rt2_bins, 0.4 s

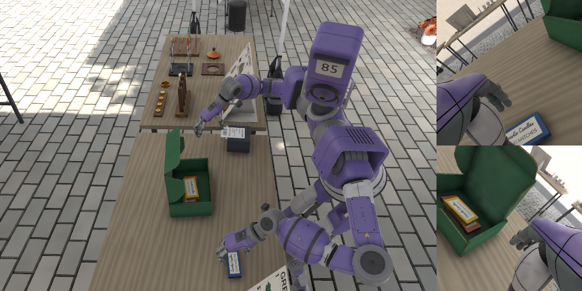R 431 -281 159, 0 0 -100, 96 28 0, 96, tips 15 -12 123, 21 106 124, 4 106 125, -12 106 122. L 418 272 68, 0 0 -100, -100 7 0, 67, tips 15 -6 124, 21 -88 125, 4 -88 125, -13 -88 122. Base. Camera 574 856 1108, -12 -73 -67, -99 14 1

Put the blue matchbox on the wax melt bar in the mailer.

0 128 128 128 128 128 128 1 128 128 128 128 128 128 128 128 128 128 128 128 129 129 104 128 128 126 82 128 127 128 128 129 128 128 129 128 128 131 128 128 128 128
